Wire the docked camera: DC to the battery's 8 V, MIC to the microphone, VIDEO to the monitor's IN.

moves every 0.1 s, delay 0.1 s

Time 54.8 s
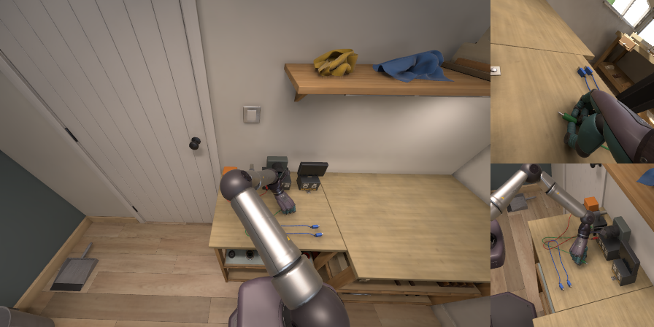C543 R559703372511599509563500422002t517533606i518557608m506543574r490540565l478539559e494600328

Rt503521487i504483487
Rt503519489i504484489m500500497r500500497
Rt503519489i504482489m500500497r500500497l500500498
Rm500500497l500500498
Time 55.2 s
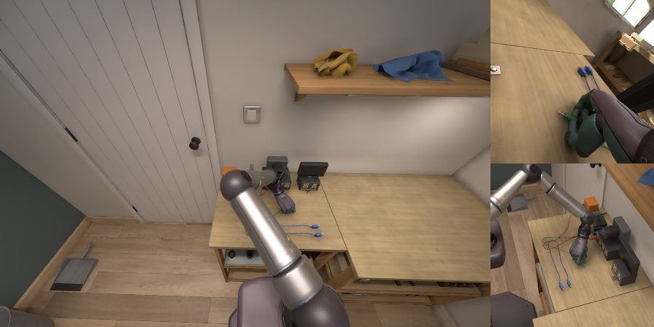C543 R559704372511599509563500422000t518537604i519557606m506543570r490540562l479540556e494600328

Rm500500497r500500497l500501498
R501500499i504482488m500500497r500501497l501501498
hold
Rm500500497r500501497l500501498
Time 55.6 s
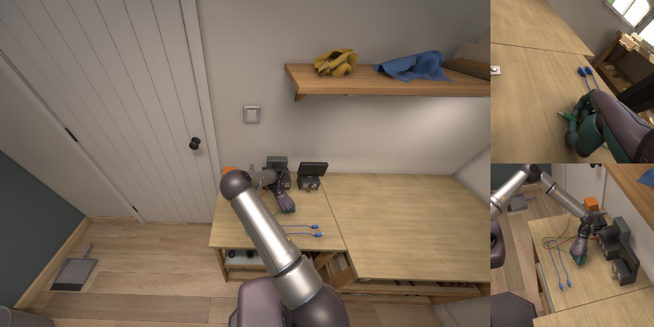C543 R559704372511599509563500422000t518537605i519556607m506543565r490541558l479541553e494600328

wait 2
R501498499m500501498r500501499l500501499
R500495499500499501500
R499488499501496502500
R498481499502492504500
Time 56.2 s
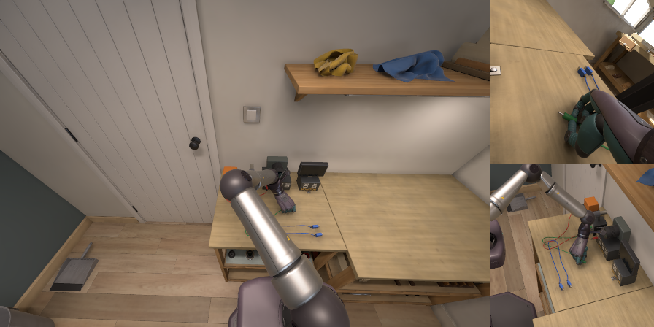C543 R558702372511599509564500423000t518537605i519556607m506544563r490542556l478542551e494598328

R495478499503486506500
R493479499504482508500
R489482499504479510500
R487485500505477510500
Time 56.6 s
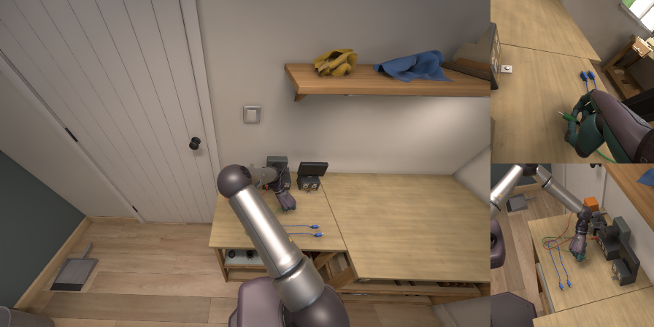C543 R556696372501599514576509436000t518537605i519556607m506544563r490542556l478542551e494588323

R485488500505477510500
R483490500505477510500
R482492501505477510500
R482494502505477511500
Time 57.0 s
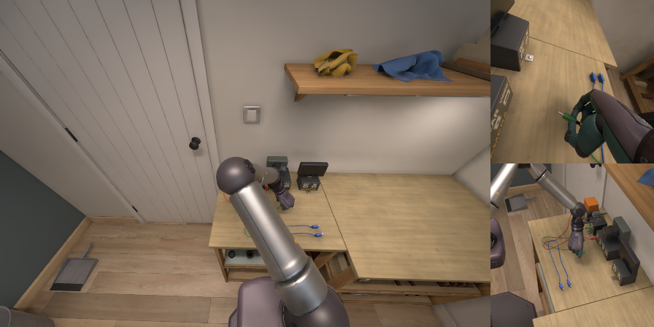C543 R550692373485597517588521458000t518537605i519556607m506544563r490542556l478542551e496576318

R483496504505477511500
R483498507505478510500
R485503512504480509500
R487507516504483508500
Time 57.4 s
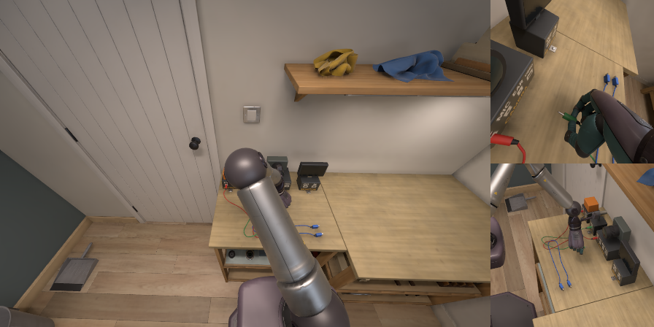C543 R543692375470594517593533483000t518537605i519556607m506544563r490542556l478542551e503569317

R492508516
R496507513501494503500
R499504507
hold
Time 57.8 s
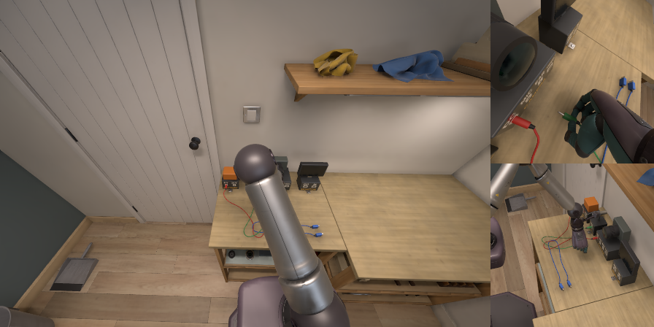C543 R541694379464592515592538493000t518537605i519556607m506544563r490542556l478542551e507569319

hold
hold
R501499503
R501500507501500500500
R502500515
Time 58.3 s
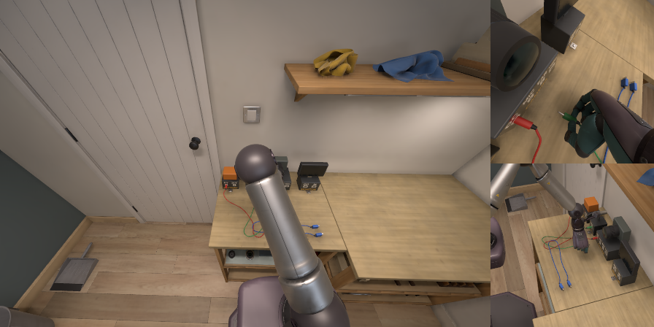C543 R541694381464592515592538493000t518537605i519556607m506544563r490542556l478542551e507570320

R502500520501499500500
R502500525
R502500525500498500500
R502499523
